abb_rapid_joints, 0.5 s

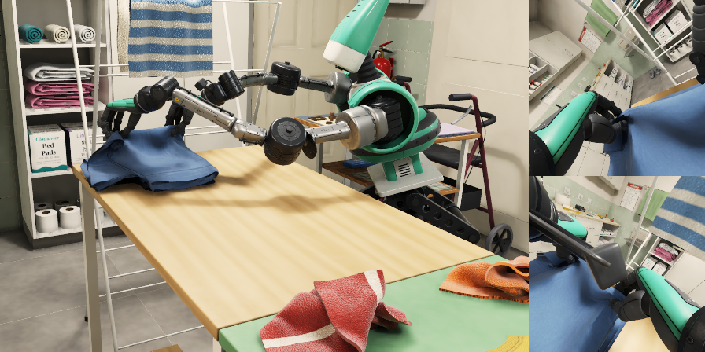R joints 120 -14 -93 56 46 -89 107, 680 149 108, 39 9 -92, 79 -54 29, 1, tips 18 43 122, 21 61 127, 3 56 125, -13 52 122, -27 52 109. L joints 95 30 -42 54 68 -56 -27, 818 238 109, 39 -4 -92, -76 54 -35, 0, tips 25 -43 123, 25 -60 127, 3 -54 124, -13 -50 122, -28 -52 109. Torso joints 106. Base. Camera 367 1774 478, 3 -96 -29, -100 -4 3
T_ROB_R: MoveAbsJ [120.3,-14.0,-92.7,55.9,46.2,-89.0,107.0], vmax, fine, tool0;
T_ROB_R: g_MoveTo 1.4;
T_ROB_R: Set_thumb [18.5,42.6,122.4];
T_ROB_R: Set_index [20.8,61.4,126.9];
T_ROB_R: Set_middle [3.0,56.5,124.9];
T_ROB_R: Set_ring [-12.9,51.6,121.9];
T_ROB_R: Set_little [-27.3,52.1,109.4];
T_ROB_L: MoveAbsJ [94.9,30.2,-42.1,54.4,67.8,-56.3,-27.3], vmax, fine, tool0;
T_ROB_L: g_MoveTo 0.0;
T_ROB_L: Set_thumb [25.2,-43.3,122.7];
T_ROB_L: Set_index [24.6,-60.2,126.7];
T_ROB_L: Set_middle [3.2,-54.2,124.2];
T_ROB_L: Set_ring [-13.0,-50.1,122.0];
T_ROB_L: Set_little [-28.0,-52.5,109.1];
Set_torso [105.8];
Set_base [0.0,0.0,0.0];

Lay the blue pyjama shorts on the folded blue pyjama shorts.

T_ROB_R: MoveAbsJ [117.7,-12.5,-93.5,54.7,45.4,-88.9,108.2], vmax, fine, tool0;
T_ROB_R: g_MoveTo 0.0;
T_ROB_R: Set_thumb [20.3,73.0,105.5];
T_ROB_R: Set_index [19.5,34.7,115.7];
T_ROB_R: Set_middle [4.3,46.5,120.1];
T_ROB_R: Set_ring [-12.4,51.4,121.6];
T_ROB_R: Set_little [-27.2,52.1,109.4];
T_ROB_L: MoveAbsJ [94.4,26.0,-43.2,50.1,65.9,-52.6,-28.1], vmax, fine, tool0;
T_ROB_L: Set_thumb [20.4,-74.5,105.5];
T_ROB_L: Set_index [19.9,-36.1,115.4];
T_ROB_L: Set_middle [4.2,-46.1,119.8];
T_ROB_L: Set_ring [-12.9,-50.8,121.9];
Set_base [0.1,-0.1,0.0];
